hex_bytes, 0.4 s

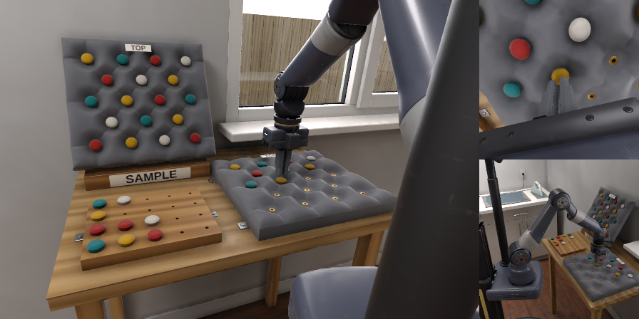R 128 316 724, 0 100 0, 93 0 37, 6. Base. Camera 359, 2 37 93, 100 -5 0

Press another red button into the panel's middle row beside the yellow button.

6DA4DF77880C808802A09800800800
